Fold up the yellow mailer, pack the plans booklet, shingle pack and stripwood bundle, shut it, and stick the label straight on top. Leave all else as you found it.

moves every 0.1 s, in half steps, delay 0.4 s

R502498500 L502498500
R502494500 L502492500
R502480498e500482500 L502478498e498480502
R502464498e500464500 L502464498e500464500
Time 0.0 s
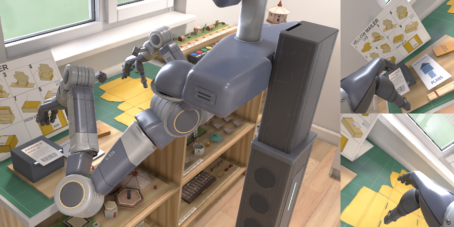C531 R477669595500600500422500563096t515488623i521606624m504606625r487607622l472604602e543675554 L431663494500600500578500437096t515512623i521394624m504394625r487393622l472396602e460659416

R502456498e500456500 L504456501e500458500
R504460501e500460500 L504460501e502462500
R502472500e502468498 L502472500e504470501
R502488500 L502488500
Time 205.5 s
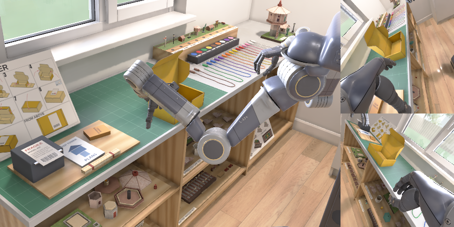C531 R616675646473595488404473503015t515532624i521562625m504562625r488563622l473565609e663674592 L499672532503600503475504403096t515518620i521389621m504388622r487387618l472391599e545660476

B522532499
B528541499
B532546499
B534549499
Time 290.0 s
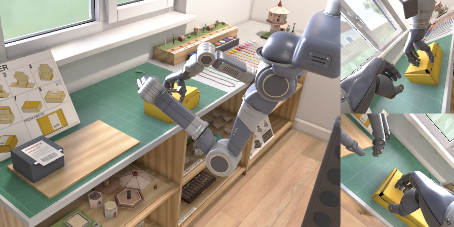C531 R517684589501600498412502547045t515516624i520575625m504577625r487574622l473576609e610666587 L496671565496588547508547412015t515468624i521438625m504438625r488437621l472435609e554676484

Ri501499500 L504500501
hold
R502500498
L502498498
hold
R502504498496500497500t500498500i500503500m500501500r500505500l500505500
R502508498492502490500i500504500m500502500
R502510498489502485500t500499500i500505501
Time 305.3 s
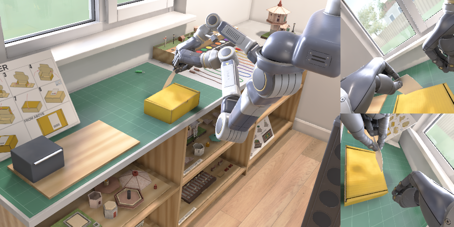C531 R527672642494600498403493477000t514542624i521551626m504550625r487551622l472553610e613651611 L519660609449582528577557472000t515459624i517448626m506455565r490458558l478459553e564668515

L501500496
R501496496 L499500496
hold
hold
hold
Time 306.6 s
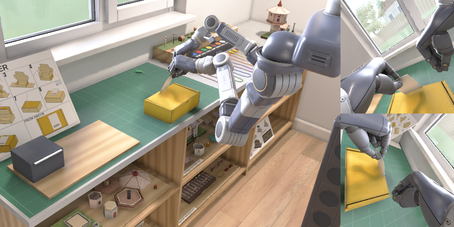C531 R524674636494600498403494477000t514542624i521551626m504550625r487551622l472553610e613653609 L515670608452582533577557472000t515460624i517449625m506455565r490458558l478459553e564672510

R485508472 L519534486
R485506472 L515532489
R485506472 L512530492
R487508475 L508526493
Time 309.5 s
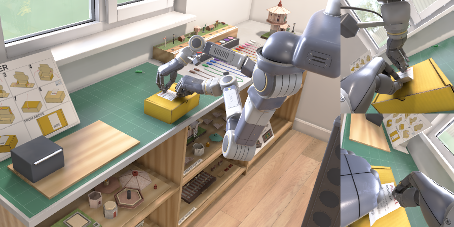C531 R508687614493600498403493477000t514548622i521550625m505549624r487551622l472553610e607657599 L523685603453582533577556471000t515461625i517448625m506455565r490458558l478459553e568676500

Rt502511494i500491497m499497499 Lt501513498m500499504r501502504l500501502
Rt501505497i499496499m500499500 Lt501510499i499495500m500499504r500501503l500500502
Rt499495501i497504502m499501502 Lm500500502r500500502l501500502
Rt499495501i499503501m500502502 Lt500506501m500500502r500500502
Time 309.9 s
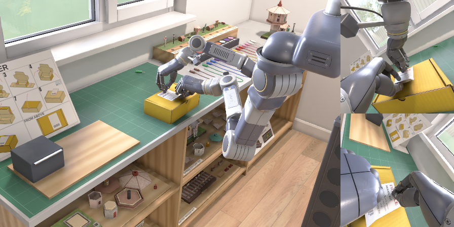C531 R508687614493600498403493477000t513548622i523549625m504549624r487551622l472553610e607657599 L523685603453582533577556472009t515471624i516438625m506456568r490460561l478460555e568676500

Rt500495501 Lm500500502r500500502l500500502
Rt499496500 Lm500500502l500500502
Ri500502500 Lt500504501r500499501
Ri501502501m499503502 Lt500503501m500501501r500499501
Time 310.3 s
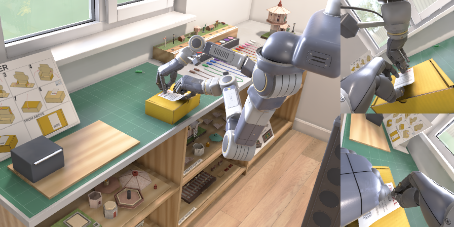C531 R508687614493600498403493477000t513547621i523549625m503548624r487551622l472553610e607657599 L523685603453581533577557472016t515476623i515433625m506456572r490461563l478460557e568676500

Rt499496501 Lt500503502
Ri501503501 L505500497t500502502
Rm499504502 L517492487
L534484476
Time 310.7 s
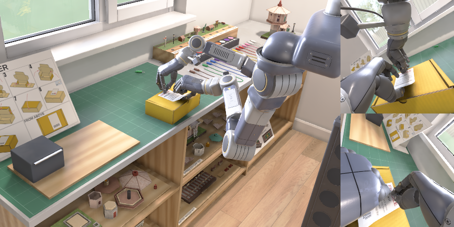C531 R508687614493600499403493477000t513545620i523549625m503548624r487551622l472553610e607657599 L523685603453581533577557472017t515477623i515432625m506456573r490460565l478460559e568676500

L541484462t500498500
L541492451t500496499
L537502449500500502500t500491498i500504499m500500499r500500499
Rt499497500 L528516453499502504500t500494499i500503500m500500501r500500501
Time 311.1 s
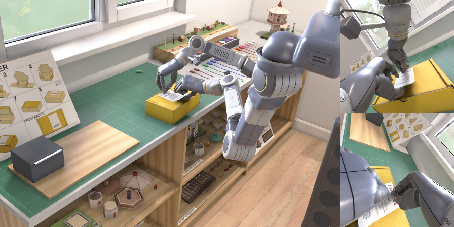C531 R508687614493600498403493477000t513545620i523550626m503548624r487551622l472553610e607657599 L527683600453582534577556471018t515478625i515432625m506457574r490460566l478460559e569677498

L511530466501506506500i500502500m499500500r499500500
L499542477500508508500t500496499i500503499m500500498r500500498l501500498
L493548482500508510500t500497500i500504500m500499500r501500500l501501501
Rt499498501 L491546486502508511500m500500501r500500501
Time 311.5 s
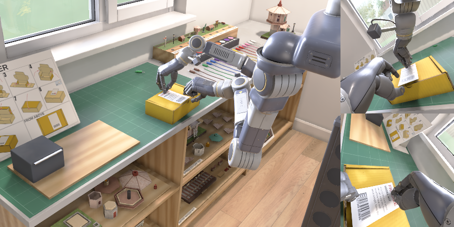C531 R508687614493600498403493477000t513545620i523550626m503549624r487551622l472553610e607657599 L535683591452581534577557471012t515472624i515434625m506457573r490460566l478460559e573679488

L485540493501506506500t500498501
L481532502501504504500t500497501i501503501
Ri500501500 L475520511t500497500i501504500
R505506497 L474512515t500496500i501505500
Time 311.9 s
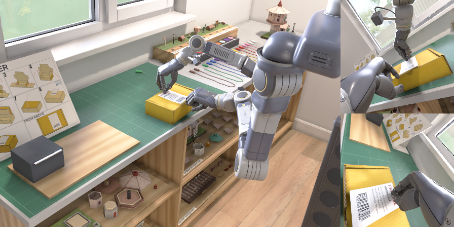C531 R508687614493600498403493477000t513543620i523550626m503549624r487551622l472553610e607657599 L535692586449578537571562467006t515468624i515438625m506456573r491460565l479461559e576680479

R514506491 L483504511t500495499i500504499m500500499r500500499l500499499
R526508481 L493500505t500493498i500502499m500500497r500500497l500500497
R534508476t501513495i499492497m500497499 Lt500494498i500501499
R534508476t503527486i497484492m501493496 Lm500500497r500500497l501500497
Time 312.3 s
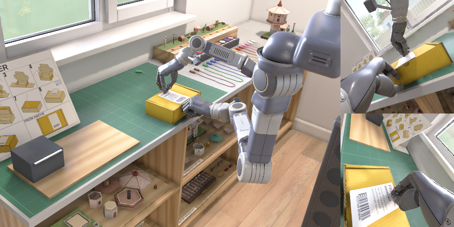C531 R508687614493600499403493478000t513543620i523551626m503549625r487551622l472553610e607658599 L530698587448576539568565466000t515465624i517444625m506457574r490460566l479461560e576680479

R531508478t505533481i497481490m501490495 Lt500499500i500498501m500500497r500500497l501499497
R531508478t504523487i499486493m502492496 Lt500499500m500500497
R533510478t505515492i504491497m502493498 Lm500500497r500499498l500499499
R533510478t504507496i505497500m502495499
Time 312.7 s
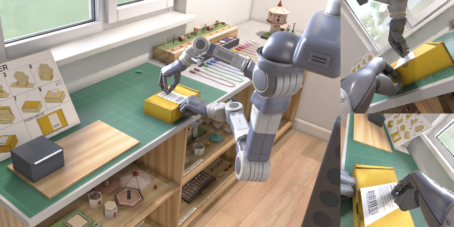C531 R513687610492600499403492477000t513546620i523549625m502550625r487551622l472553610e612662597 L528699588448576539568565466000t515460623i517448623m506457572r490460564l479461557e576680480

R534510476t503498500i505501501m502497500 Lt501496499i499500500r500499499
R534510476t500492502i501505502m501499501 Lt500502501i499495502m500500503r500500502l500500502
R534510476m501499500 Li499494503m500500503
R529510478 Li499493503
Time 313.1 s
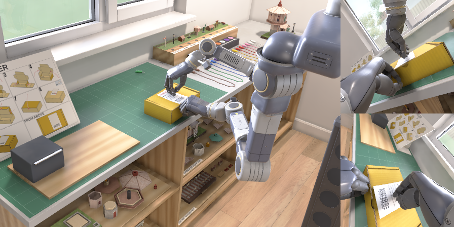C531 R519687606492600499403492477000t511549619i521547624m501552625r487551622l472553610e617666594 L528699588448576539568564466000t515461624i517448624m506456568r490460561l479460555e576680480

R519510486t499497501 Li499492502m500500502r500500502l500500502
R509508494i499500500 Li498492502m500500504r500500502
Ri499499500 Li498491502r500500502
Rt500513495i498491497m501496499 Lr500500502l500500501
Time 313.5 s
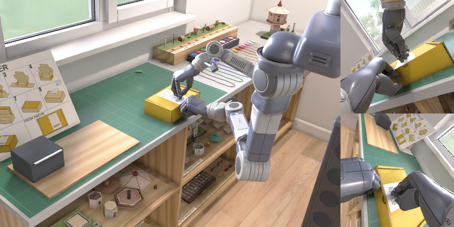C531 R526688602492600499403492478000t512544620i524550626m503550625r487551622l472553610e622670590 L529699588448576539568564466000t515463625i517448625m506456570r490459563l478460557e576680480

Rt502526486i497484492m501492496 Li498491502l500501501
R505504497t503528485i497483492m501491496 L499498496i498490502
R504482499t502518490i499490495m501493497e499492512 L510490482i498490502l501501501
R505460503t503513493i502494498m502494498 L520480465t500503500i498489501
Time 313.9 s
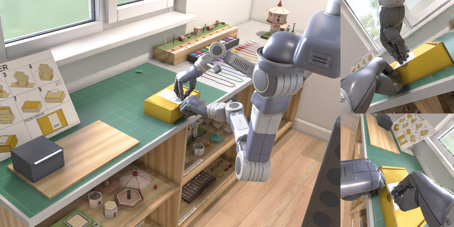C531 R527688601492600499403492477000t512542620i523550626m503551625r487551622l472553610e623671590 L529699588448576539568564465000t515463625i516446625m506457574r490459565l478460558e576680480

R513456517500506500500t501505496i502500500m502496498r500502500l500502500 L511472459i500497500
R521470529500510500500t499492501i500508503m501501499r500505500l500505500 L492466460t500503500i500502499
R526480540500510502500t498481503i500517503m502510501r500506500l500509500 L483464462t500504500i500503499
R527486545500510502500t499485503i501515504m500505500l500505500 L481466463i500501499
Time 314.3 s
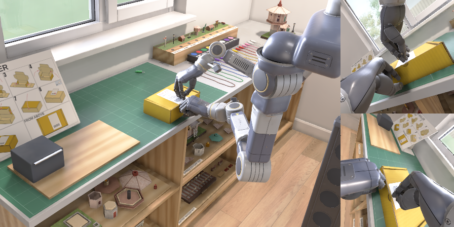C531 R527685601493600499403493477000t511549618i522543623m501552626r487551622l472553610e622669592 L530697586448576538568564465001t515463625i515437627m506456575r490460566l479461560e578680476

R527488547500512500500t501483503i500516501m501511500r500509500l499509500 L479466465t500505500i500498499
R527488545500512500500t502493502m501505499r500507500l500505500 L478466467498500500500t500503500
R529490545500512502500t502492502i499510500m501509500r500509500l500508500 L476466468t500505500i500495500
R529490545502512502500t502497502i499505500m501504500 L471468472498500500500
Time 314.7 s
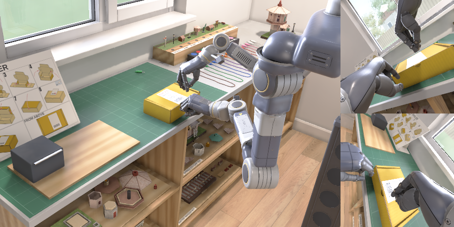C531 R532679608492600499402492484001t510538620i523552626m502557626r487556622l473559610e624669594 L528690577448576539568564465005t515467625i515438626m506456575r490460566l479461560e581680469

R527488545502512500500t502494501i499507500m500507500r500508500l500508500 L466470477495500497500t500505500i499495500
R527488545500512500500t502497501i500504499m500504500r500505500l500505500 L461468482495500495500t500503500
R527490545500512500500t501494500i500507499m500507500r500507500l500507500 L456468485493500494500t501505500i500495500
R527490545500512500500t501497501i500503500m500503500r500503500l500503500 L453472488491502494500t500503500i500497500
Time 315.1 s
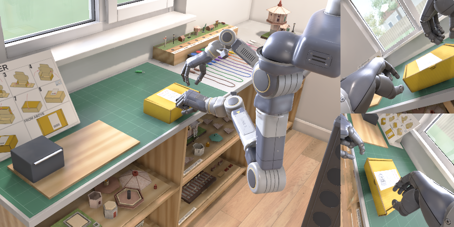C531 R538677619491600499401491493025t512526623i522566626m503566626r487565622l472567610e627669595 L523683570448577538569564465011t515472625i515435625m506456575r490460566l479461560e584679466

R527488545500510500500t501493500i500507500m500507500r500507500l500507500 L453472490491502494500t500506500i500494500
R527488545500510502500t501496500i500504500m500504500r500504500l500504500 L451470490491500492500t500503500i500497500
R527488545500512502500t501493501i499507500m501507500r500507500l500507499 L451470492491500492500t500506500i500494500
R527490545502512500500t501498501i499503500m501503500r500503500l500503499 L451472492491502494500t500503500i500497500
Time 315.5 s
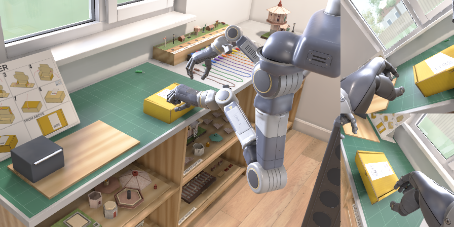C531 R545675630491600500400491504038t514520624i522573626m503573626r487573622l472575610e628668597 L512676566452581533571558460020t515477625i515429625m506456575r490460566l479461560e583680470

R529490545502512500500t500493501i499507500m500507500r500507500l501505500 L449472489491500494500t500506500i500495500
R526490540500512500500t500495500 L453472490491500494500
R515492524 L473482494i500497500
Rl499502500
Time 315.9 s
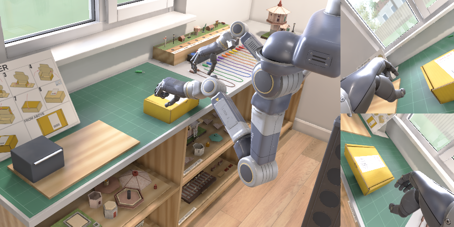C531 R550673639490599501401490511050t515514624i521579626m504579626r487579622l472581609e630667599 L503670564456585529574552457026t515482625i515424625m506456575r490460566l479461560e576680480

L500500498500500500500
hold
Rl500501500 L502500498
hold
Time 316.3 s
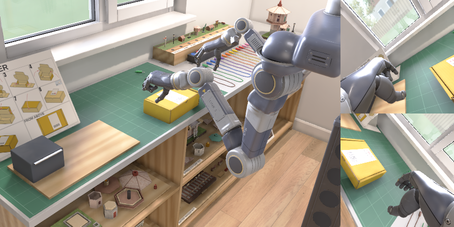C531 R554671647490599501402490518060t515509625i521584626m504584626r487585622l473585609e630666601 L495666563460588524575547454033t515486625i515420625m506456575r490460566l479461560e571679486

hold
R500500498 L502500498
hold
hold
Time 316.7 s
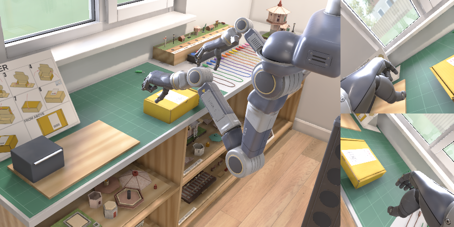C531 R554671647490599502402490517061t515509625i521584626m504585626r487585622l472587609e630666601 L495666563460588524575547454033t515487625i515420625m506456575r490460566l479461560e571679486

R500498498
hold
hold
hold
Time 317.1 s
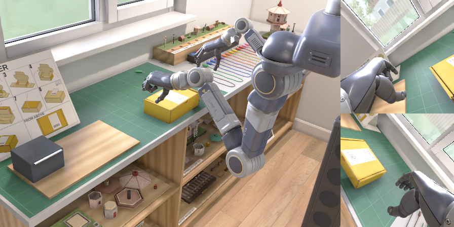C531 R554671647490600502402490517061t515509625i521584626m504585626r487585622l473588609e630666601 L495666563460588524575547454033t515487625i515420625m506456575r490460566l479461560e571679486

hold
hold
hold
hold
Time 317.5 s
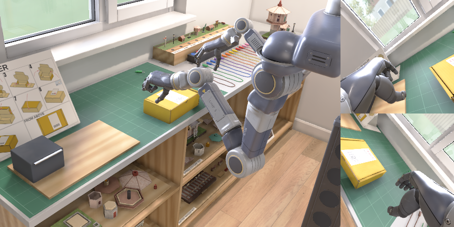C531 R554671647490600502402490517061t515509625i521584626m504585626r487585622l473588609e630666601 L495666563460588524575547454033t515487625i515420625m506456575r490460566l479461560e571679486

done
